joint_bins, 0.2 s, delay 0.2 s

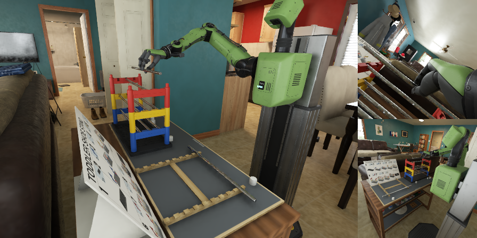R joints -12 125 112 -13 121, 592 -340 355, 58 7 -81, 80 14 58, 6, tips 16 36 126, 20 59 127, 4 56 126, -10 40 66. Torso joints 587. Base. Camera 912 563 441, -47 -81 -34, -87 49 3

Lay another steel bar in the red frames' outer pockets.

119 132 128 125 127 0 128 128 128 128 128 128 128 128 128 128 128 128 128 128 128 128
